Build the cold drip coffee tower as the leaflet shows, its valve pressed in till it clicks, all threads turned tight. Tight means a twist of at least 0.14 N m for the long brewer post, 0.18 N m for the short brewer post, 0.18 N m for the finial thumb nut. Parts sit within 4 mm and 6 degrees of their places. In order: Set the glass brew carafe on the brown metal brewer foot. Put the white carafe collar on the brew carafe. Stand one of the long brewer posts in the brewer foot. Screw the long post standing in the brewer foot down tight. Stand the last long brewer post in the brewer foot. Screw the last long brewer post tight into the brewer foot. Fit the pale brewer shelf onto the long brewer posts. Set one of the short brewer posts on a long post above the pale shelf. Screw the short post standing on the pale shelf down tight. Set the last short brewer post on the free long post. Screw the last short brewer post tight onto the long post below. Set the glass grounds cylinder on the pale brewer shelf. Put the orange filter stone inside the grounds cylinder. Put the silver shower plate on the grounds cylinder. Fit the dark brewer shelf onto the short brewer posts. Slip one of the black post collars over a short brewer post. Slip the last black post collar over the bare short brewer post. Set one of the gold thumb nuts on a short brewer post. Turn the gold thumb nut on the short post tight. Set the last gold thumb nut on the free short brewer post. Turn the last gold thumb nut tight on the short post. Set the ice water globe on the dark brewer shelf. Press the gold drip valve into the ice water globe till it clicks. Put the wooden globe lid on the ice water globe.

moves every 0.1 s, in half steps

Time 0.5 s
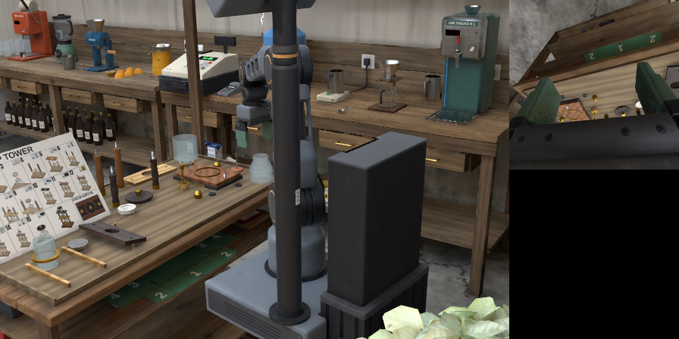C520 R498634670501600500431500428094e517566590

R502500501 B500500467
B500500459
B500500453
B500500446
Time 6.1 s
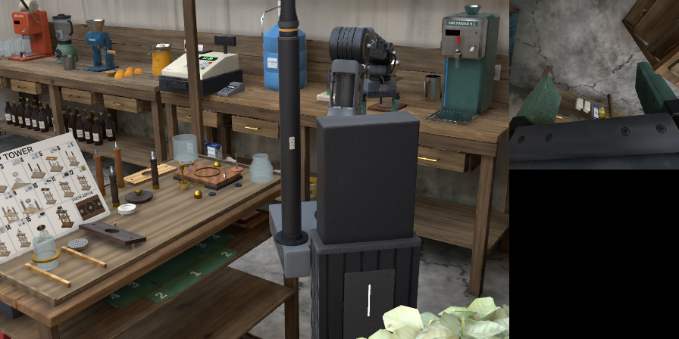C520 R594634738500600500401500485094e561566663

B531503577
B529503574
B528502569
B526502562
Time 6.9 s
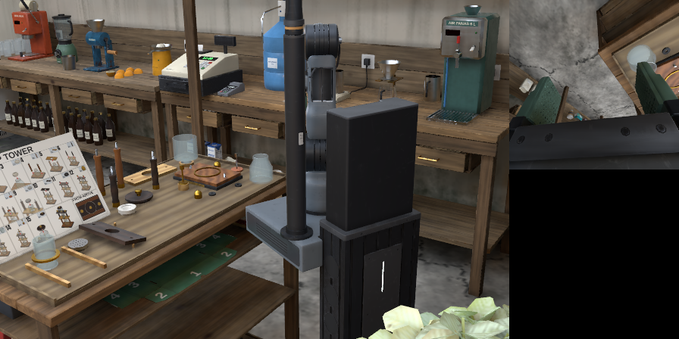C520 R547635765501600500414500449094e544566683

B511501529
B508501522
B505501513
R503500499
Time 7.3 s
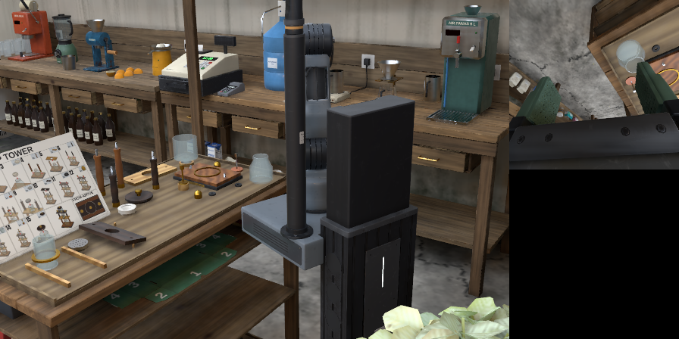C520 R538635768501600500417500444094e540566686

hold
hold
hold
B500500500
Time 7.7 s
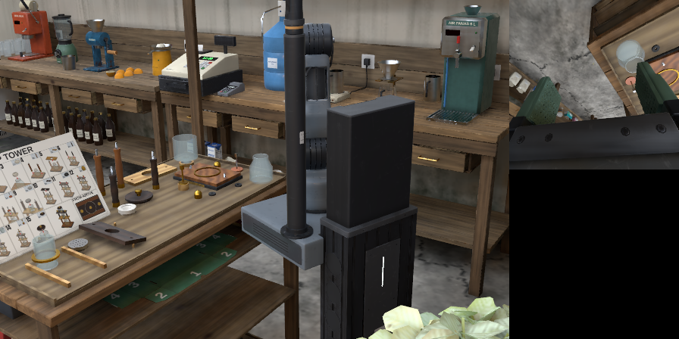C520 R538635768501600500417500444094e540566686

B502500506
B508500520
B515501538
B521501552
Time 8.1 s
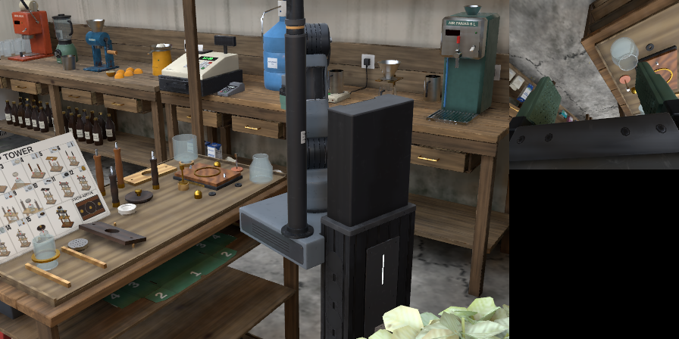C520 R530634769500600500421500439094e537566688

R497500501 B525501559
R498500499 B527501562
B526501562
B523501556
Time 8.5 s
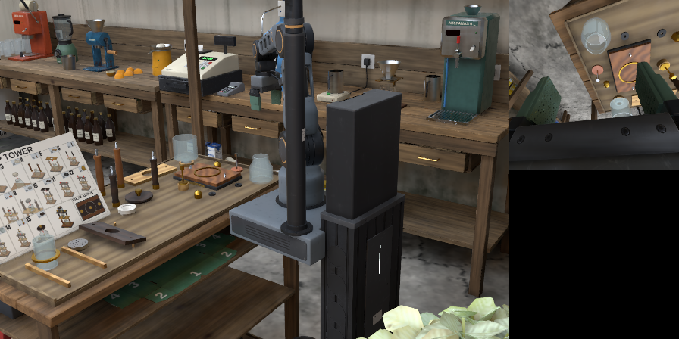C520 R503635773501600500433500425094e525566693

B518501545
B512500530
B505500514
R504500502
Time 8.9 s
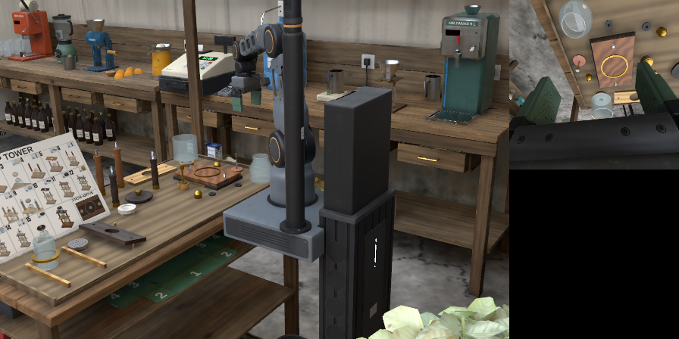C520 R489635772501600500441500420094e519566695

hold
hold
R498500499
hold
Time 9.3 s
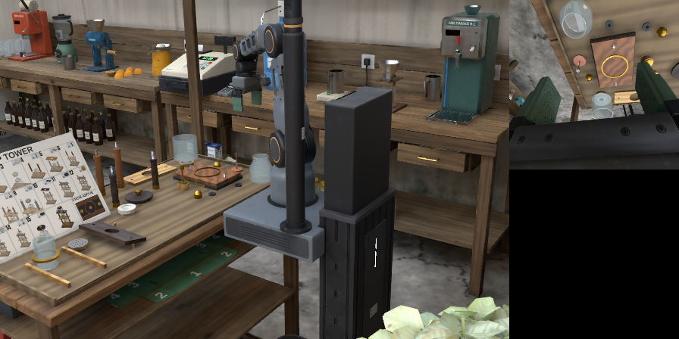C520 R490635773501600500441500420094e519566695

hold
hold
hold
R504516502500500500482
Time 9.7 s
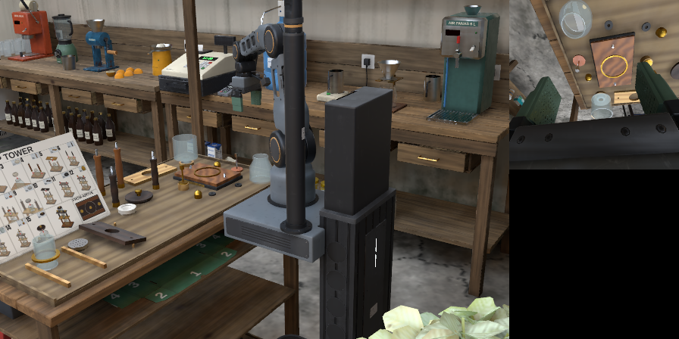C520 R490635772501600500441500419094e519566695

R508536506
R516566513
R521592517500498500500
R526610520
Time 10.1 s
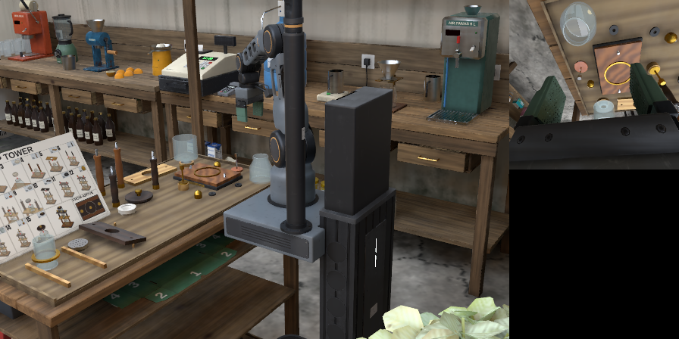C520 R492648774501600500441500419076e518567700

R526614520502498501500
R527612518502498501500
R525602517
R518576514500498500500
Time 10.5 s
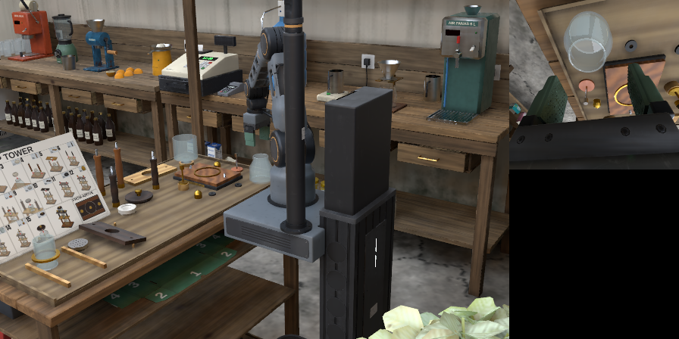C520 R498671778500600500442500418076e516571713

R511550509
R506524502
hold
hold
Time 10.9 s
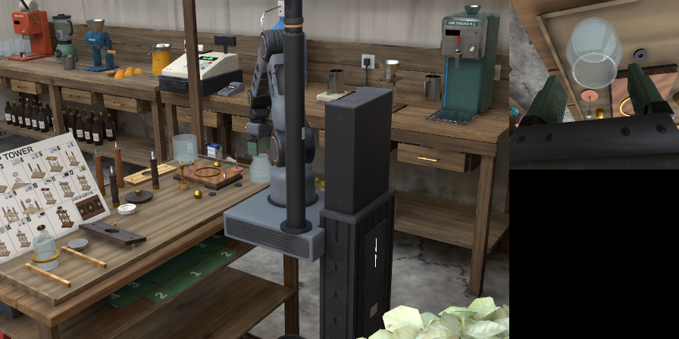C520 R500678779500600500443500418076e515573717

hold
R499508502
R500520500
R500530500
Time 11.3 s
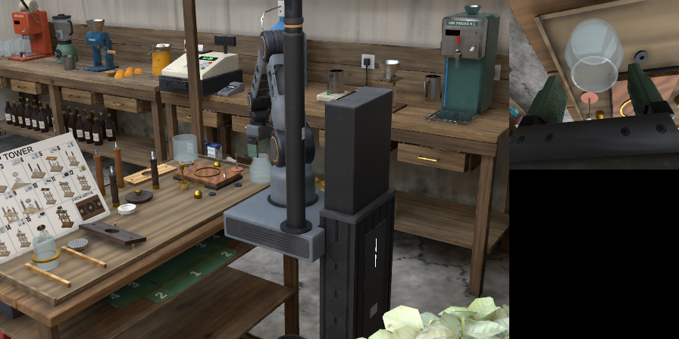C520 R500680779500600500443500418076e515573719

R500532500502500501500
R500526500
R500518500
hold
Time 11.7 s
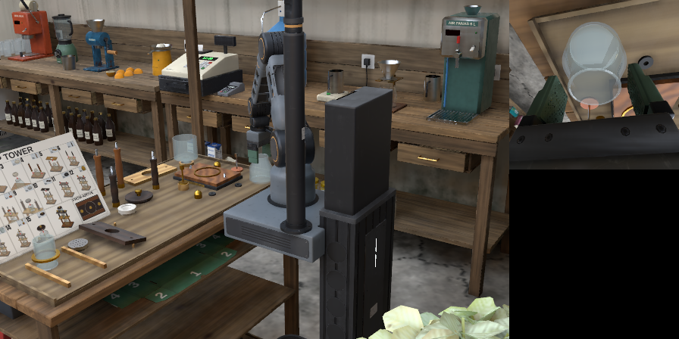C520 R500686779500600501443500418076e514575722

hold
hold
R500500500500500500493
hold
hold
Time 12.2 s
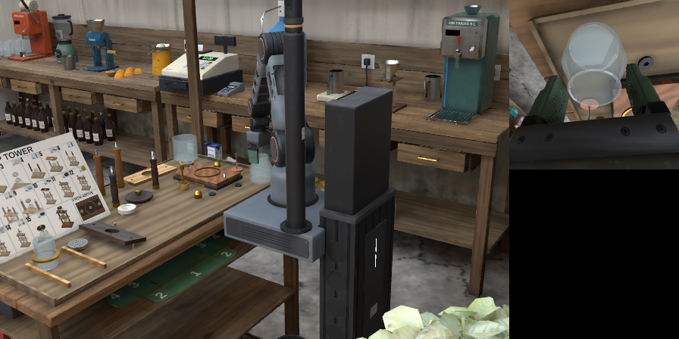C520 R500686779500600501443500418069e514575722

R500500500500500500493
R500500500500500500493
R500500500500500500493
R500500500500500500493
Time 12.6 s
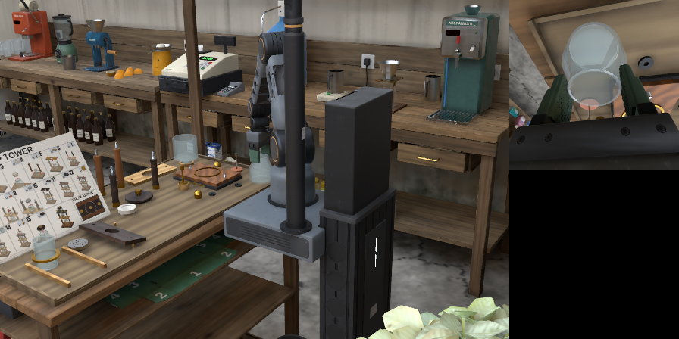C520 R500686779500600501443500418057e514575722

R500500500500500500493
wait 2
R500498500500500500493
R500492500
R498482499
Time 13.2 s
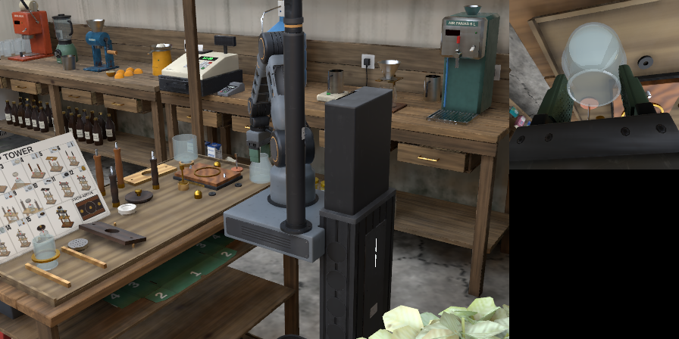C520 R500685779500600501443500418057e514575722

R492464499
R479450498
R443448496500502500500
R408456492
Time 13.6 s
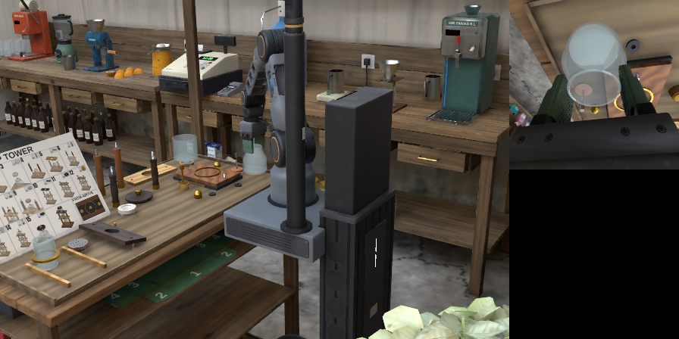C520 R491675779500600501442501418057e513572716

R387466489500504500500
R382472491
R383482500499504502500
R383492514499504502500
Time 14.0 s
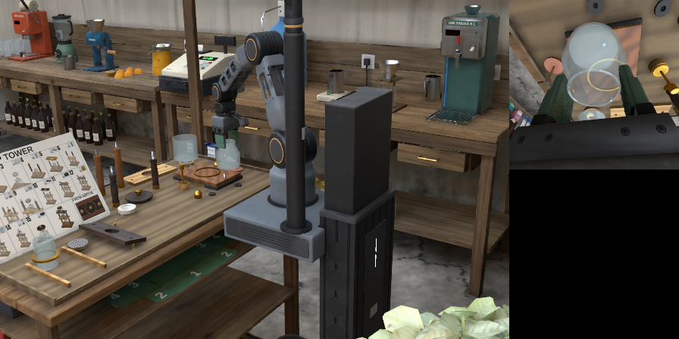C520 R467670778500600501440501420057e505574716

R393508533499504502500
R408520544
R436522543500502500500
R464518533
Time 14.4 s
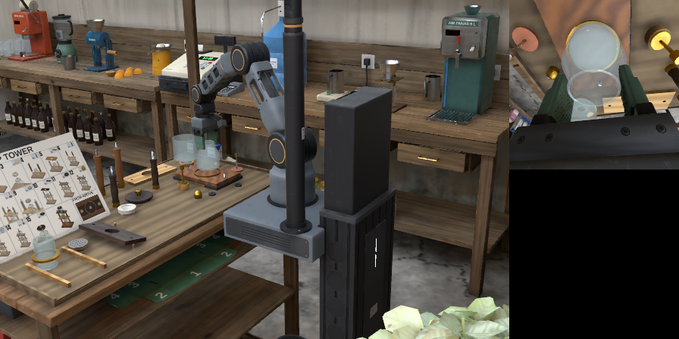C520 R450673786500600500439501421057e494583725

R488510519
hold
hold
hold
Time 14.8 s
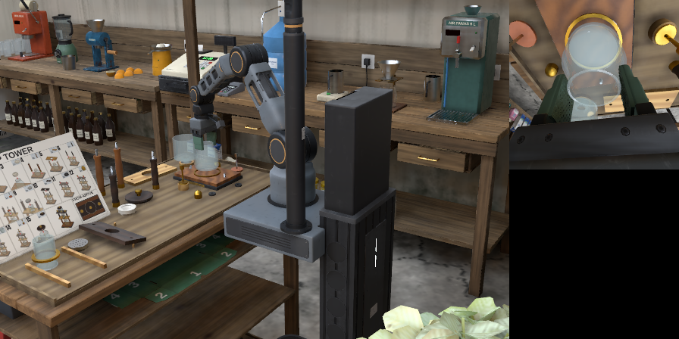C520 R449674788500600501439501421057e493585727

R500504500
R502508501
R502512501
R501512503
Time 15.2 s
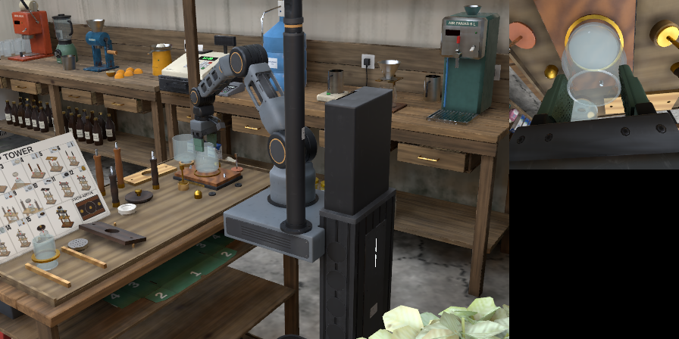C520 R449676788500600501439501421057e492585727

R499512502
R500512500
R500512500
R500510500
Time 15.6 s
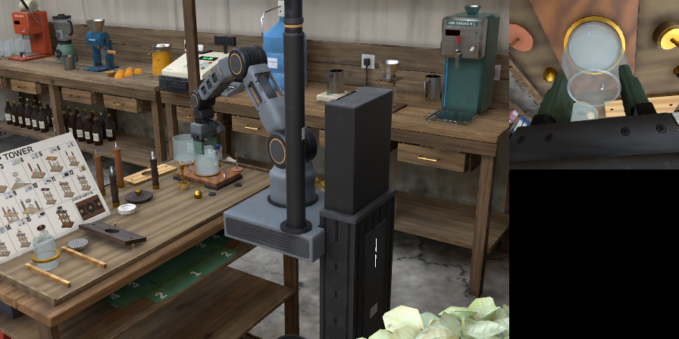C520 R449679788500600501439501421057e492586728

R500506500
hold
hold
R500502500500500500519
hold
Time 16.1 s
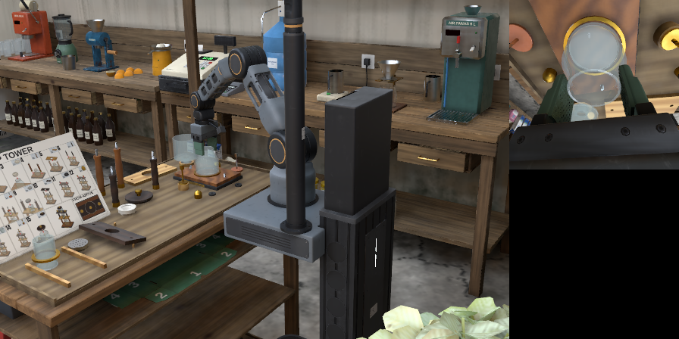C520 R449679788500600501439501421057e492587728

hold
hold
hold
hold
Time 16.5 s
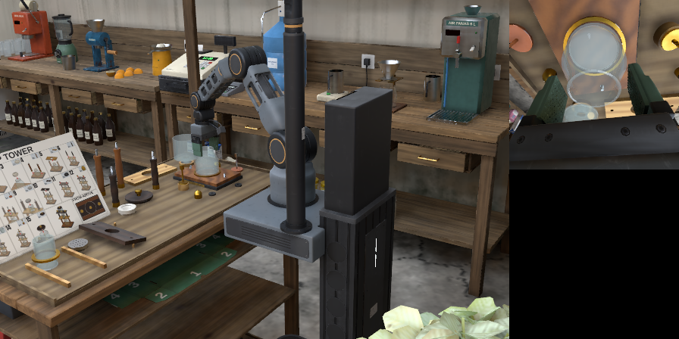C520 R449680788500600501439501421076e491587728

R500496500
R500488500
R499472497
R499452493
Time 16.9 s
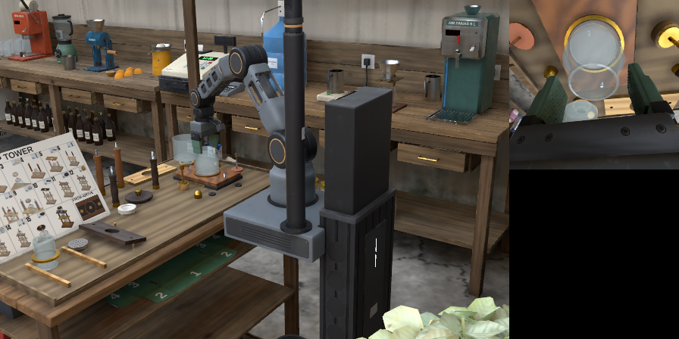C520 R449676788500600501439501421076e492586727

R492450466
R484468424500502500500
R477486390500504500500
R475494379500504500500
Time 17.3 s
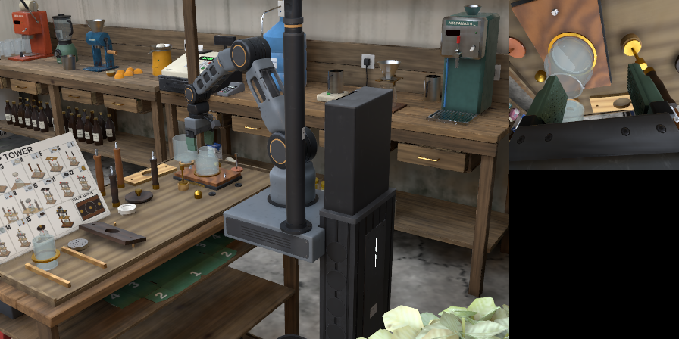C520 R446670774500600501438501422076e494578717

R473500378498504499500
R466506379497506501500
R456514384497506501500
R446520392498506499500
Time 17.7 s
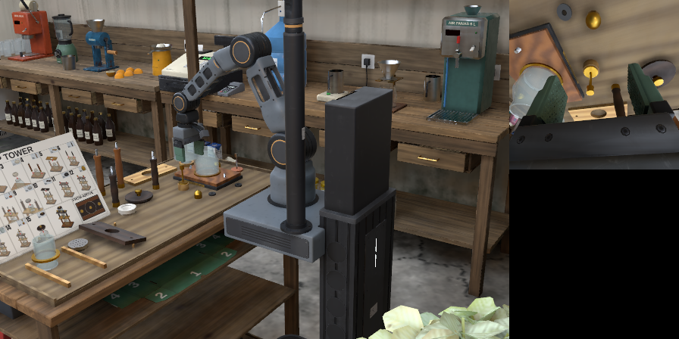C520 R438671746500600501435500424076e495574706

R433528402498506499500
R420536412
R411544423500504500500
R404548435499506502500
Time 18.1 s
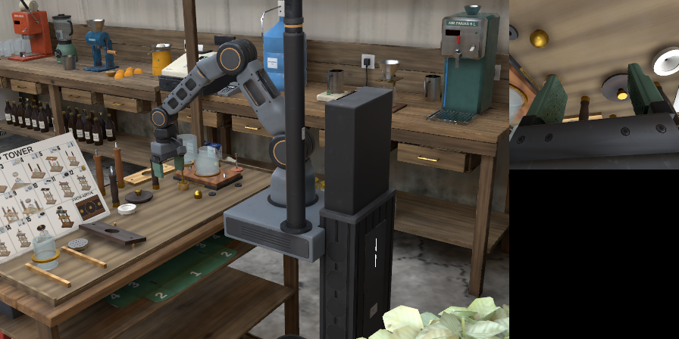C520 R420679728500600501432501427076e485577702

R398552444499506502500
R397554452497504501500
R397554456498504499500
R401552458499504502500
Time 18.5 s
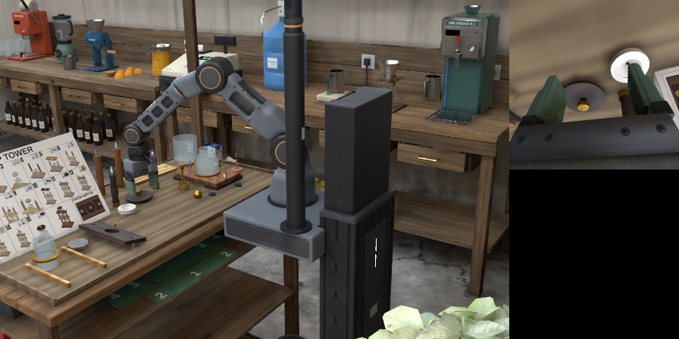C520 R402688720501600500430501429076e468590700

R417544465
R441530475499502502500
R467518486
R487508495
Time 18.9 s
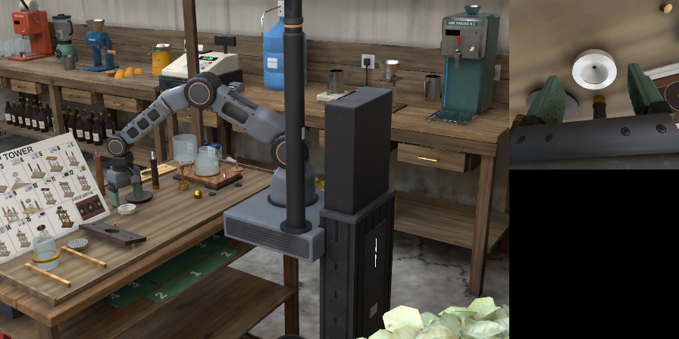C520 R388695714500600500428500430076e459601698

hold
R499500502
hold
R498504504
R497512507
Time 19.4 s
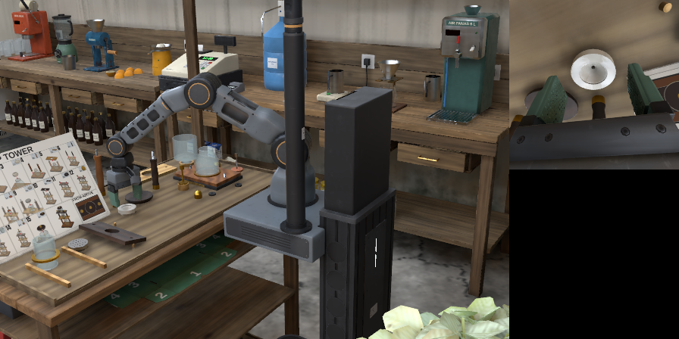C520 R388696714500600500428500430076e458601698

R496524509
R498534506
R499532502
R500522500
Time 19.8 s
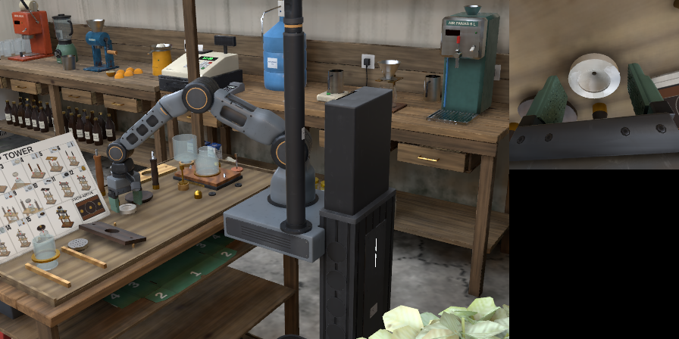C520 R387702715500600500428500430076e456605699

R500512500
hold
hold
hold
R500500500500500500493
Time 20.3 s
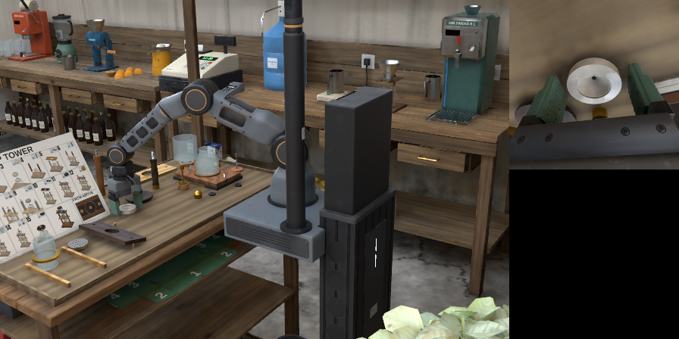C520 R387703715500600500428500430076e456606699

hold
hold
hold
R500498500500500500493
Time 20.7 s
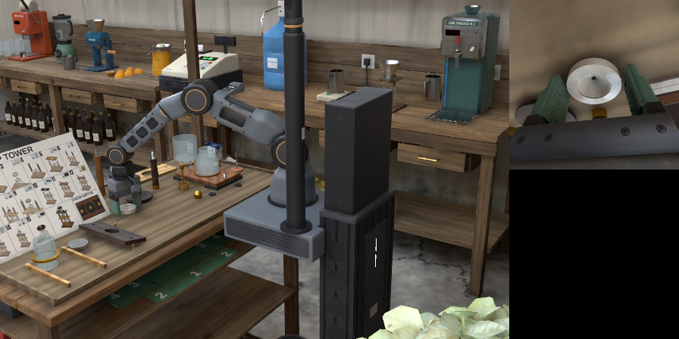C520 R387703715500600500428500430065e456606699

hold
R500500500500500500493
hold
R500500500500500500493
hold
R500496500500500500493
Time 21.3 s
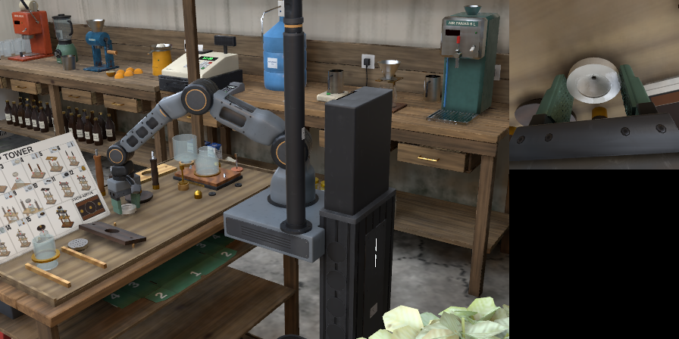C520 R387703715500600500428500430059e456606699

R500490500
R512478507
R532466518
R554454531
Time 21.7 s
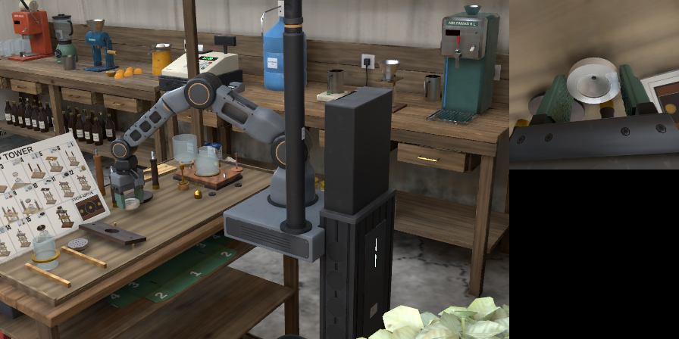C520 R392698718499600500429500430059e459602700

R575448543
R589446551
R594446555
R594446555
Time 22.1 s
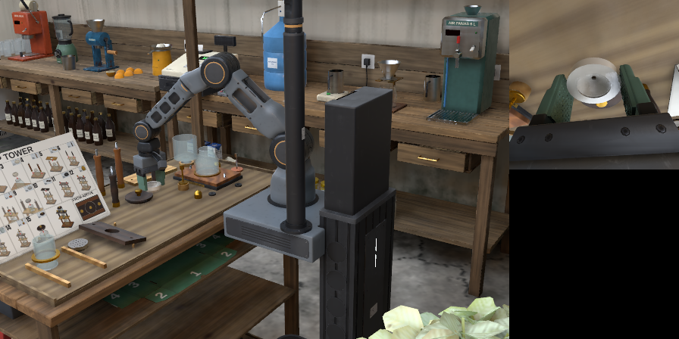C520 R410687728499600500429499430059e472587703

R594446555
R594446555
R591446556501502498500
R589448562
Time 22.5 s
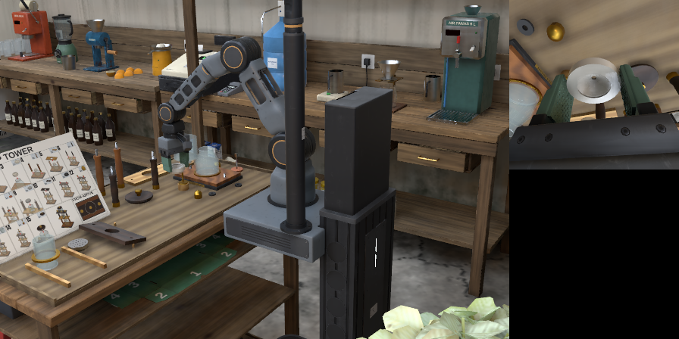C520 R428677738499600500428499430059e487577704

R584454573
R575462586
R563472598
R550482608
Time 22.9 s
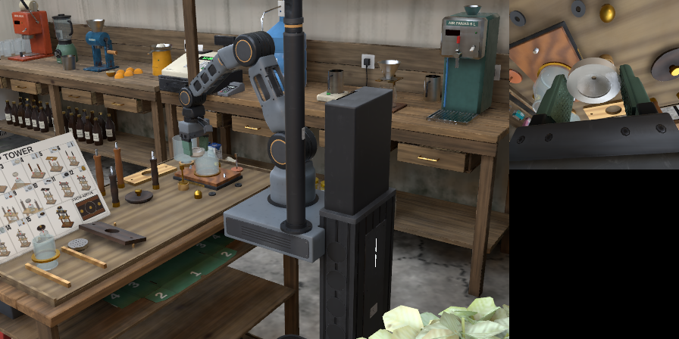C520 R445668758499600500428499431059e497573708

R536492615
R522502618
R508510614
R501514596
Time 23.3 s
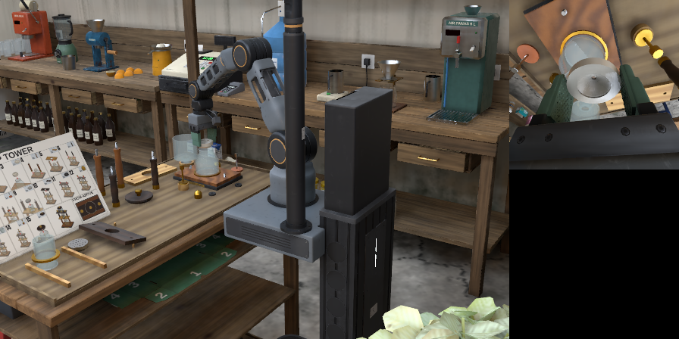C520 R449668781500600499428500431059e495579720

R500512567
R499506539
hold
hold
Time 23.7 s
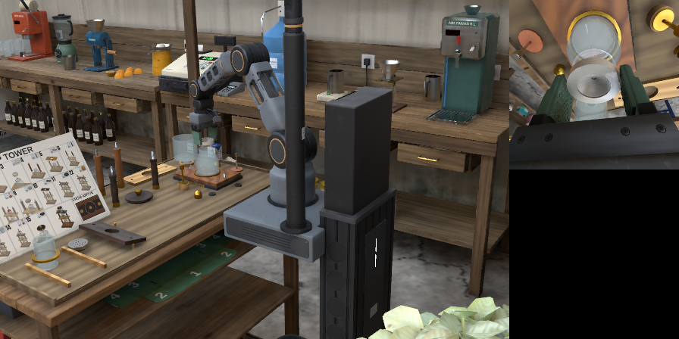C520 R449670788500600500428500431059e494584726

hold
R500504500
R500508500
R500510500499500502500
R499510502
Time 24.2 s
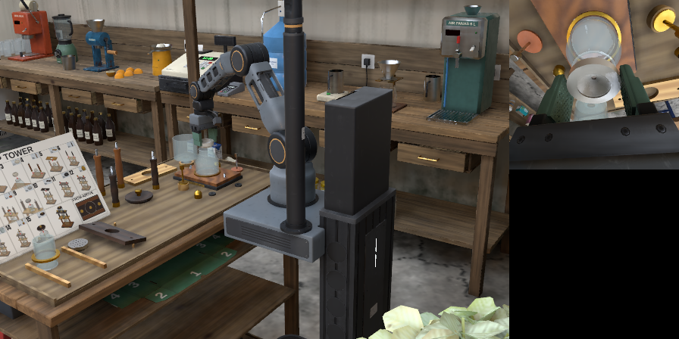C520 R449671788500600500428500431059e493584726

R500514500
R500516500
R500516500
R500516500
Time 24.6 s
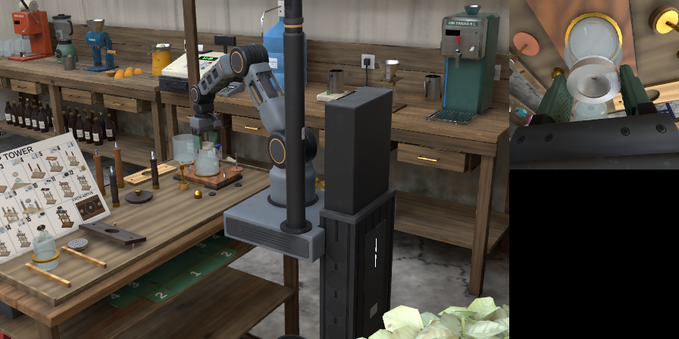C520 R449674788499600500428499431059e493585727

hold
hold
hold
R500502500500500500513
hold
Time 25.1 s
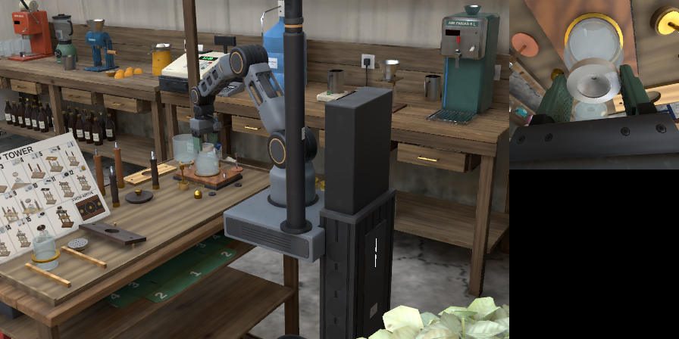C520 R449675788499600500428499431059e493585727

hold
hold
hold
hold
R500498500
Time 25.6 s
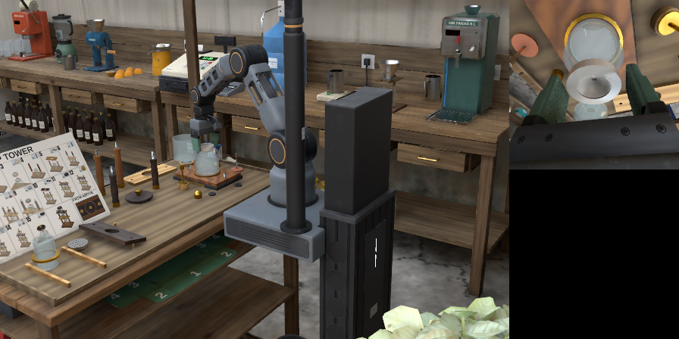C520 R449676788499600500428499431072e492586727

R500492500
R498482499500498500500
R487464495498488499500
R472452490499474497500
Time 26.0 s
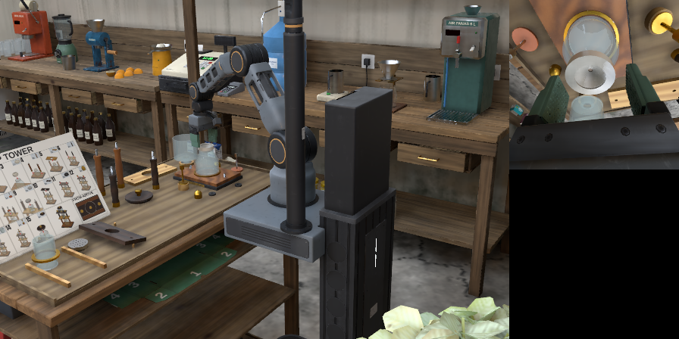C520 R447670788500600499432499427072e493585726

R446458484498448495500
R427474478495426491500
R421488477496416490500
R426490480498414488500
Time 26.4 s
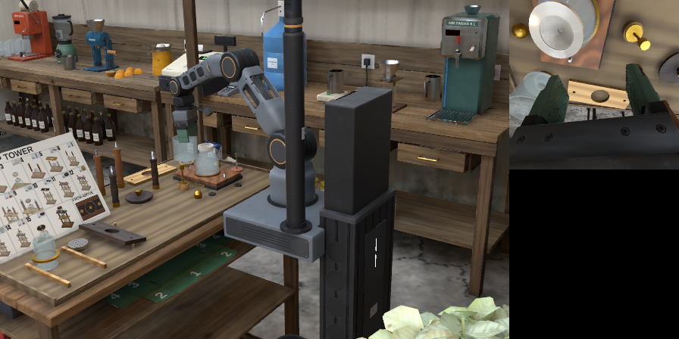C520 R433665783507600499479500402072e486588725

R434490481500414489500
R438492482501414487500
R440494483503414488500
R441494486505414489500
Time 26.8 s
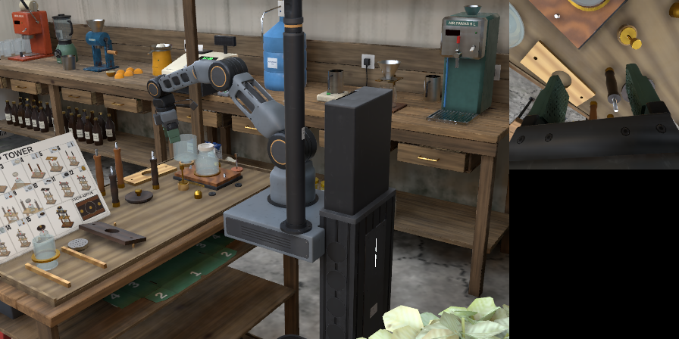C520 R419663780515599507541500409072e476595724

R441494486506414492500
R441494486508414492500
R438494487509414493500
R438494487511414494500
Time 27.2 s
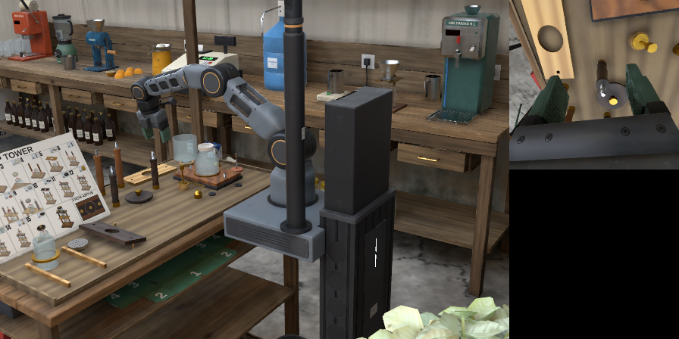C520 R406662777512597521587500451072e470598720

R435492485512414497500
R433492485512414498500
R427492482511414500500
R423492483512416503500
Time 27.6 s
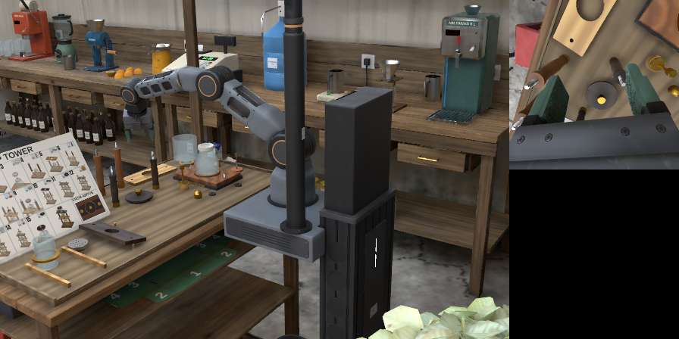C520 R391660774496595532599500512072e467600717

R416490478511418505500
R414490477509424504500
R430492481507442503500
R452496486505464504500
